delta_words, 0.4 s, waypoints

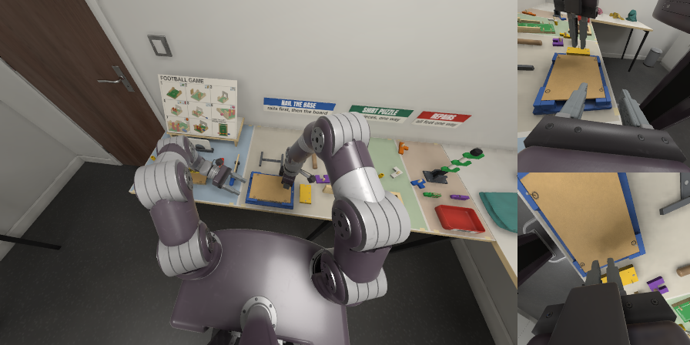R 134 711 390, -1 100 0, 38 0 93, 15. L -84 708 378, 87 35 -35, -37 0 -93, 58. Base. Camera 801, 0 84 54, 100 0 0

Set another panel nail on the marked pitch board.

R right 109 down 14 away 22 tipright 1 L right 0 B500500500
